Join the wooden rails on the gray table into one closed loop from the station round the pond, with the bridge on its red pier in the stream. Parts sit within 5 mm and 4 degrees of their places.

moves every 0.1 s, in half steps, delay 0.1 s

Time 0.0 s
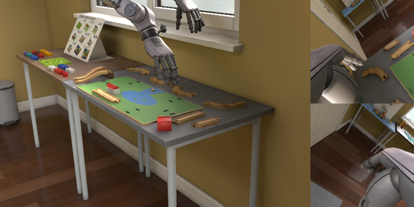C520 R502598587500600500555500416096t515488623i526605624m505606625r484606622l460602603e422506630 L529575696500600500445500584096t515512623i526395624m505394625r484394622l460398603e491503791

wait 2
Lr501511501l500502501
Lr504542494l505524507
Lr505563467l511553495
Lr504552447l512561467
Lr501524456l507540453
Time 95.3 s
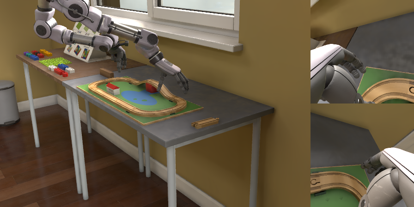C520 R511632657500600500598500480096t515488623i526605624m505606625r484606622l460602603e423540631 L448631763500600499481499402058t515490624i524416625m505417625r489460563l473462557e362574744

L495448475501500502500t500510500i501490500m500490500l500500501
L494480474t500509500m500492500r500500501
L497496483l500500501
hold
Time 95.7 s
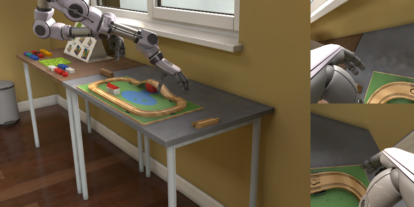C520 R511632657500600500598500480096t515488623i526605624m505606625r484606622l460602603e423540631 L447618759500600500481500402077t515499624i525407625m505407625r489460566l473462559e361574741

hold
hold
R500498500 L500498500
R500488500e500488500 L500488500e499488498
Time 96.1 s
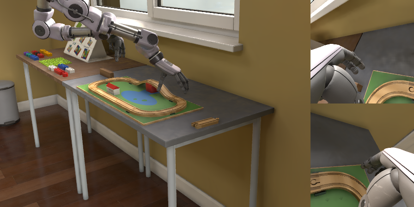C520 R511632657500600500598500480096t515488623i526605624m505606625r484606622l460602603e423540631 L447618759500600500481500402080t515501624i525406625m505406625r489460566l473462560e361574741

R500472500e500472500 L500472500e499472498
R500454500e503454501 L502456499e499458498
R500444500e515432498 L500446500e500452500
R500442500e528412496 L500444500e500452500
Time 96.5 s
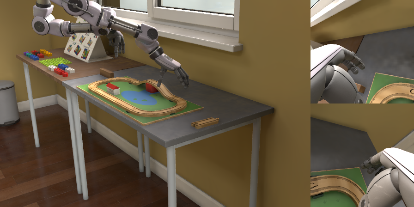C520 R511626658500600500598500480096t515488623i526605624m505606625r484606622l460602603e424535631 L447611759500600500481500402080t515501624i525406625m505406625r489460566l473462560e361569741

R499444498e535398496 L500448500e500454500
R497450499e520422498 L500452500e500456500
R498454501e506446499 L500456500e500456500
R497460502e496462500 L500458500e499456498
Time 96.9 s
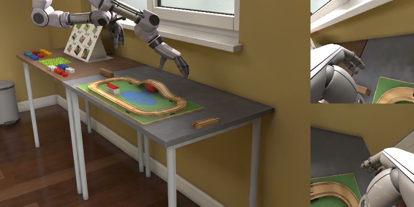C520 R512614657500600500598500480096t515488623i526605624m505606625r484606622l460602603e429517630 L448600759500600500481500402080t515501624i525406625m505406625r489460566l473462560e361559741

R498458501e503448498 L500456500e499456498
R499460498e500462500 L502460499e500460500
R502466499e459520505 L501468502e499458498
R500482500e455538506 L500482500e498466497
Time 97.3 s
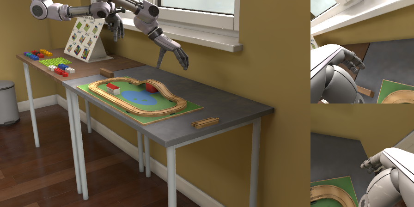C520 R512605658500600500598500480096t515488623i526605624m505606625r484606622l460602603e427510631 L448591759500600500481500402080t515501624i525406625m505406625r489460566l473462560e361548741

hold
hold
hold
hold
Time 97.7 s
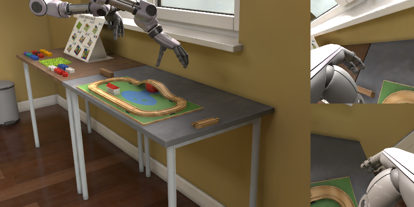C520 R511605657500600500598500480096t515488623i526605624m505606625r484606622l460602603e423513631 L448591759500600500481500402080t515501624i525406625m505406625r489460566l473462560e361547741

hold
hold
hold
hold
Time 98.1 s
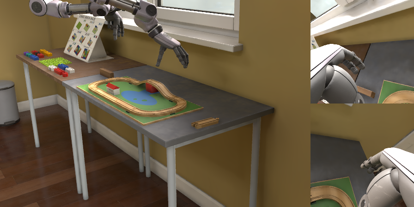C520 R511605657500600500598500480096t515488623i526605624m505606625r484606622l460602603e423513631 L448591759500600500481500402080t515501624i525406625m505406625r489460566l473462560e361547741

hold
hold
hold
hold
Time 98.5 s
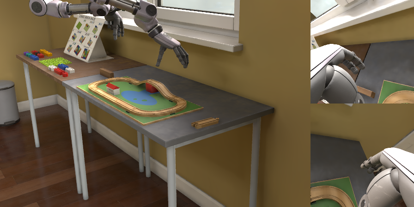C520 R511605658500600500598500480096t515488623i526605624m505606625r484606622l460602603e424513631 L447591759500600500481500402080t515501624i525406625m505406625r489460566l473462560e361547741

done
